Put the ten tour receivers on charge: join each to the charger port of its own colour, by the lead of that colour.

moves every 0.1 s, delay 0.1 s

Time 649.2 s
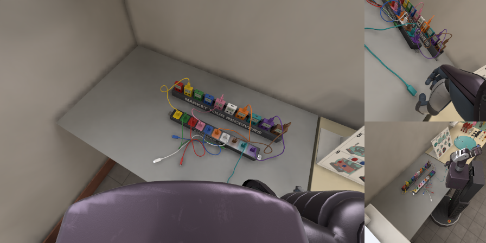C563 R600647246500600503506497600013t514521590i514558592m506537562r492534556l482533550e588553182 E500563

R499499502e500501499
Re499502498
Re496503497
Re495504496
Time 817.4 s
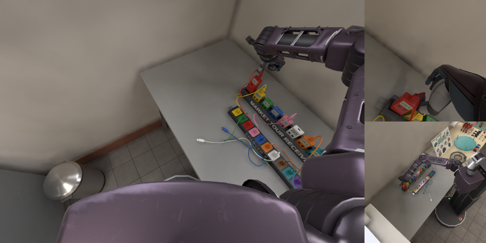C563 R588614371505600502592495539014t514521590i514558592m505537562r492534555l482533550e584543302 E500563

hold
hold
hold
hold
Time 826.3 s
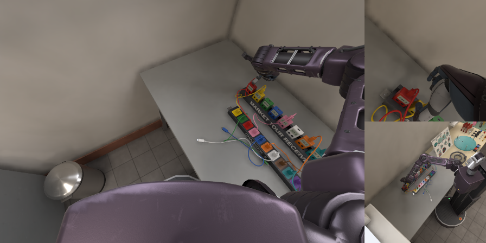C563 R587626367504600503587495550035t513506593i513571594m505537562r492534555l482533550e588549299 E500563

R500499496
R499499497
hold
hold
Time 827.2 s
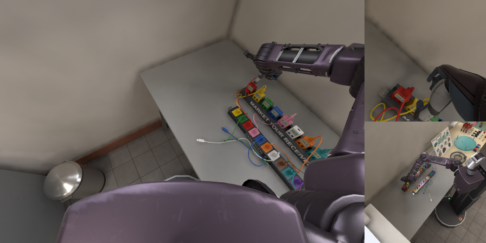C563 R587620365504600503586495550029t513511592i513568592m505537562r492534555l482533550e591545296 E500563

R468480457498478498500t501505499
R465494454497470498500t500503499i500497499m500500499l500500499
R465502455497465497500t501503499i500498500m500499500l500500499
R467505458497464497500t500500499i500498500m500500499
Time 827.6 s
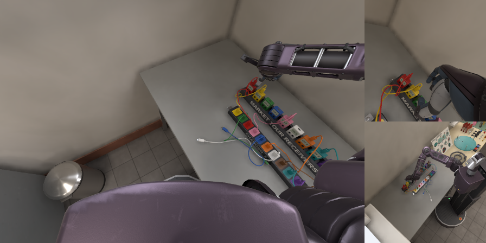C563 R576610350506600502570494571022t513515591i514563591m505537562r492534555l482533550e599539287 E500563

R469508460497463496500t500501500i500499500m500500501l500500501
R471510462498463496500t500500501i500498500m500501500l501500500e518518472
R473514462499463496500t500501501i500501501m500500501e518523470
R475517462499464497500i500501500
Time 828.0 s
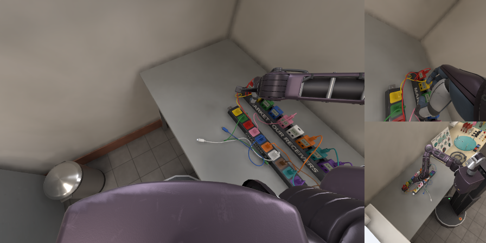C563 R564613334510599503527494596020t513516590i514561591m505537562r492534555l482533550e606543277 E500563

R475521460499464496500i500501500e512523470
R474524459500464496500e510523473
R474528458501466496500e507522478
R474532458501469497500e502520487
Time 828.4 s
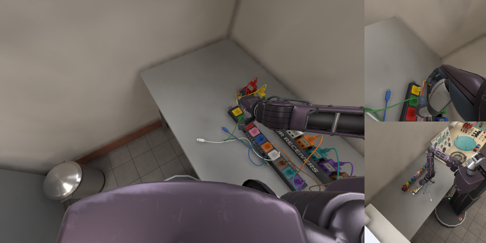C563 R554621319513599508478495597020t513517591i514562591m505536563r492534555l483533550e611552267 E500563

R480540465500481499500
R487543477500492500500
R495537489
R499526497
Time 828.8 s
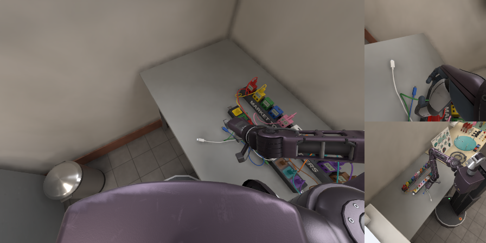C563 R547635306513598513451495587020t513517591i514562591m505536563r492534555l483533550e610560266 E500563

R501513500
hold
hold
hold
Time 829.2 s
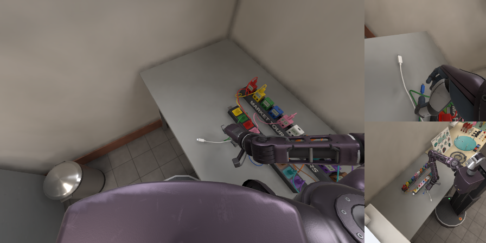C563 R547642305513598513451495587020t513517591i514562591m505536563r492534555l483533550e609564267 E500563

hold
hold
R499500501
hold
R499500501
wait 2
R500509501
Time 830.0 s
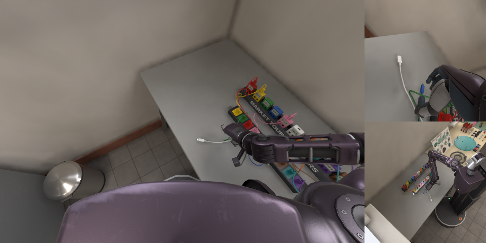C563 R547642305513598513451495587020t513517591i514562591m505536563r492534555l483533550e609564267 E500563

R502519502
R503525502
R503524502
R501519501
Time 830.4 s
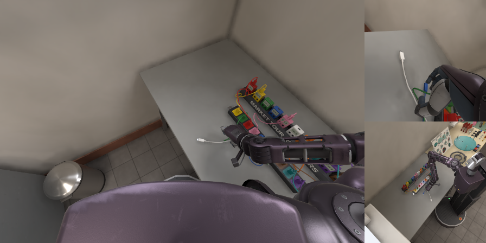C563 R548648306513598513451495587020t513517591i514562591m505536563r492534555l483533550e608567268 E500563

R501514501
R500508500
hold
hold
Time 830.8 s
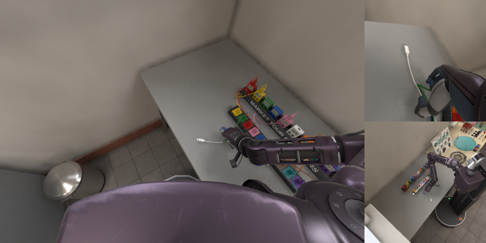C563 R548655306513598513451495587020t513517591i514562591m505536563r492534555l483533550e606570269 E500563

hold
Rt500503500i500497500
Rt501505499i501495500
hold
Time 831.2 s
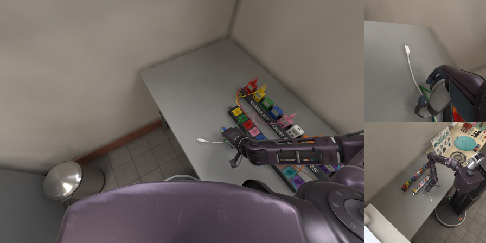C563 R548655306513598513451495587019t513517591i514562591m505536563r492534555l483533550e606570269 E500563

Rt501503500i501495500
Ri500495500
Rt500501500i500495500
Rt500502500i500495500
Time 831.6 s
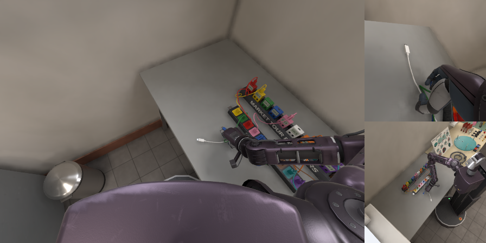C563 R548655306513598513451495587011t515522591i515554591m505536563r492534555l483533550e606570269 E500563

Rt500503500i501495500
Rt500504500i500495500
Rt500504500i500495500
Rt500503500i500495500
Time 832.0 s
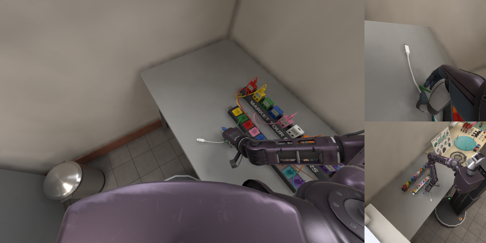C563 R548655306513598513451495587005t515525591i515549592m505536563r492534555l483533550e606570269 E500563

Rt500503500i501495500
Rt500503500i501495500
Rt500504500i501495499
Rt500504500i501495499
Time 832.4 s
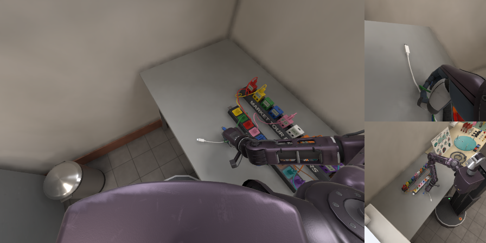C563 R548655306513598513451495587000t515529591i516544592m505536563r492534555l483533550e606570269 E500563

Rt500505500
Rt500505500i500498499
Rt500505499
Rt500506499
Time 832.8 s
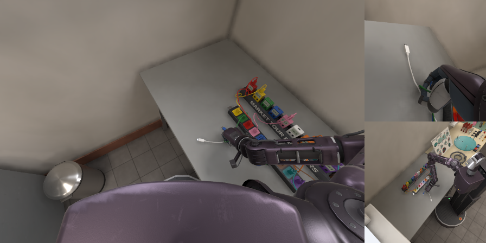C563 R548655306513598513451495587000t514532592i517541592m505536563r492534555l483533550e606570269 E500563

Rt500506499
Rt501506499
Rt501507498
R495498505t501504497m500500499
R488496512t502507495i502493495m500500498r500500499l500500499e493500514
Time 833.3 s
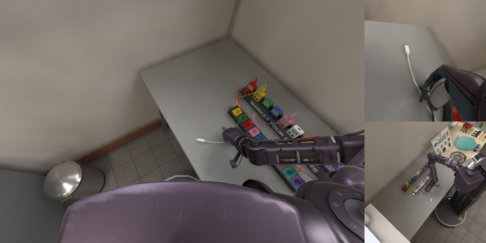C563 R548655306513598513451495587000t514535592i516543593m505536563r492534555l483533550e606570269 E500563

R482494520t502510493i502490493m500500497r500500498l500500498e489500522
R478494526i502490493m500500497r500500498
R477494530m500500497r500500498l500500498
R478495532m500500497r500500498l501500498
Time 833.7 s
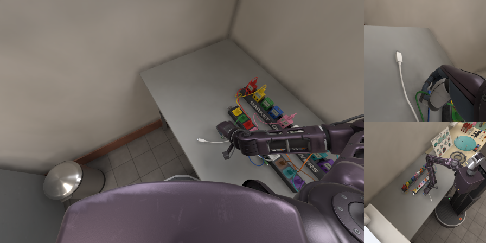C563 R542653315513598513451495587000t514535591i516542592m505537560r492534553l482533548e602571277 E500563

R480497532t502510494r500500498
R482498533m500500497r500500498l500500498
R484499534r500500498l500500498e481497524
R486499535m500500498r500500498
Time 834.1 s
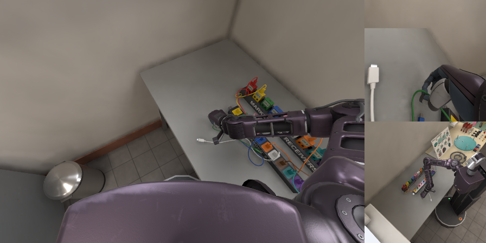C563 R534652328513598513451495587000t514535591i516542592m505537556r492534551l483533546e595571286 E500563

R489499536m500500498r500500498l500501498
R491499537r500501498
R494499538m500501498
R496499538l500501499e482494517
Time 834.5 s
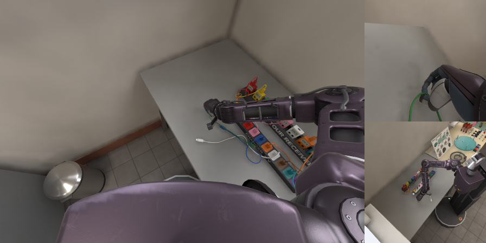C563 R530652344513598513451495587000t514535591i516542592m505537554r492535548l482534543e586570296 E500563

R498499533r499501499e484494515
R499500526
R499500517l500501500
Rr500501499
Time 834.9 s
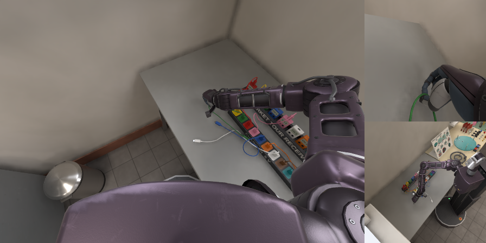C563 R531652355512598513451495587000t514535591i516542592m505538553r491536547l482535543e582568300 E500563

hold
hold
R498500499
hold
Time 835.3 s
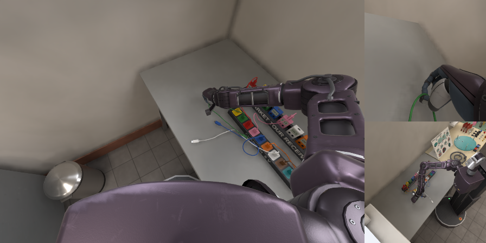C563 R531652356512598513451494587000t514535591i517542592m505538553r492536547l482535543e581568301 E500563

hold
hold
hold
hold
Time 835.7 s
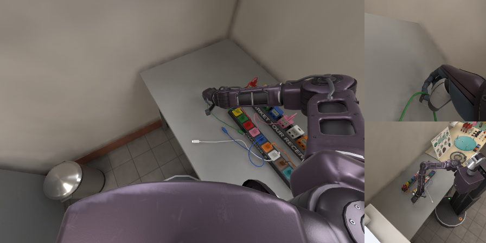C563 R530652356513598513451494587000t514535591i517542592m505538553r492536547l482535543e581568301 E500563

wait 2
R493500501
R486500503
R482499504
R482499505
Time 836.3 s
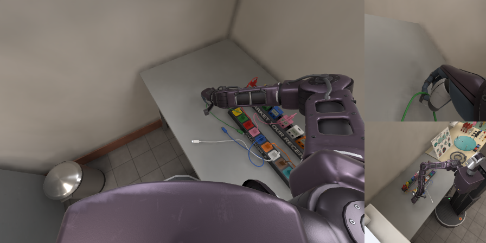C563 R528652357512598513451495587000t514535591i517542592m505538553r492536547l482535543e579569302 E500563

R481500504
R482500504
R482499504
R482499504e485499508
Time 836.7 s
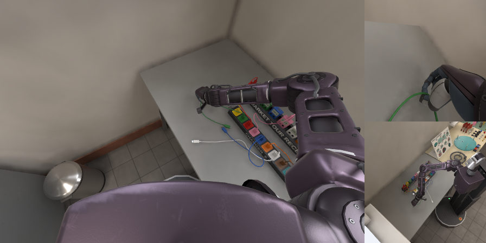C563 R522652358513598513451495587000t514535591i517542592m505538553r492536547l482535543e574570305 E500563

R488500503
hold
hold
hold
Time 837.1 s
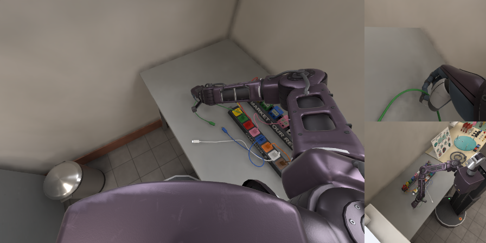C563 R517652360513598513451495587000t514535591i517542592m505538553r492536547l482535543e570570307 E500563

R499499499
hold
R498499498
hold
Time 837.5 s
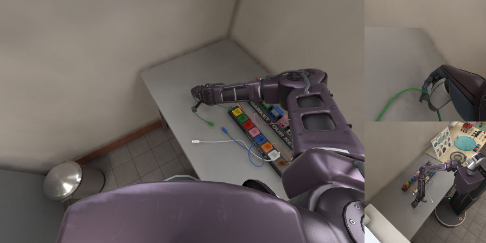C563 R517652360513598513451495587000t514535591i517542592m505538553r492536547l482535543e570570307 E500563

hold
hold
hold
hold
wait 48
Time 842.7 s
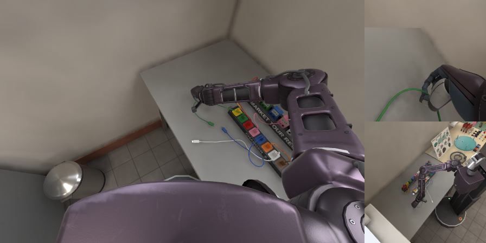C563 R517652360513598513451495587000t514535591i517542592m505538553r492536547l482535543e570570307 E500563

hold
R496502497
R493505495
R490507493
R490507493
R491506494
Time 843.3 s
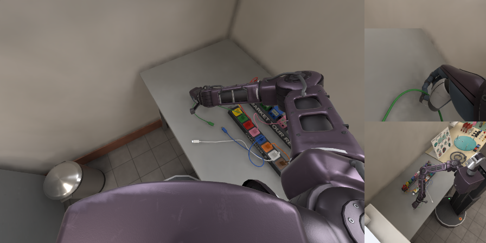C563 R515654358513598513451495587000t514535591i517542592m505538553r492536547l482535543e569571307 E500563

R493505495
R495503496
hold
hold
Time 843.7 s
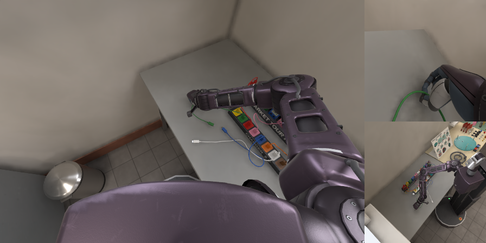C563 R512656356513598513451495587000t514535591i517542592m505538553r492536547l482535543e567574307 E500563

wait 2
Rt502506497i501495496m500500501r500499501l500500501
Rt500492501i499510500m500499505
Rt498478501i497523500m500499507r500498504l501497505
Rt498475500i496526500m500501506r500498507l501498504
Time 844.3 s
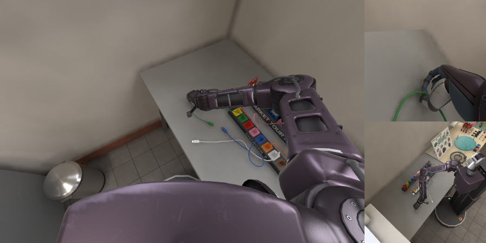C563 R512656356513598513451495587000t514532591i517547592m505537556r492535548l482535544e567574307 E500563

Rt498481500i496518500m500500505l500499503
Rt500491498l500500501
Rt501497499r500500502l500500501
Rl500500501
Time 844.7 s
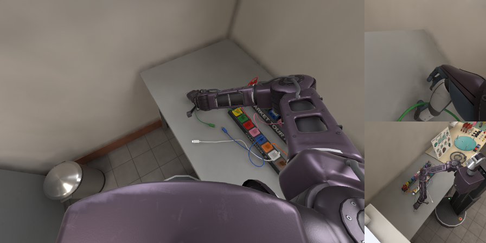C563 R512656356513598513451495587031t512509591i513569592m505537562r492533554l482533547e567574307 E500563

R500497498l500500501
R501493496l500500501
R502486493l500500501
R503481492
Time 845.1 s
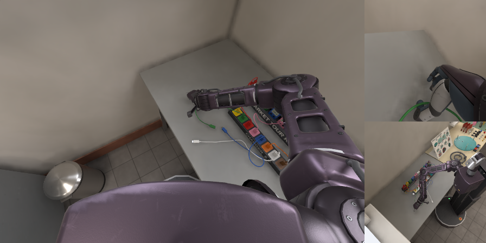C563 R513655355513598513451495587031t513509591i513569592m505537562r492533555l482533549e568573306 E500563

R504476491l501500501
R504472491e513479500
R503478493
R501489496
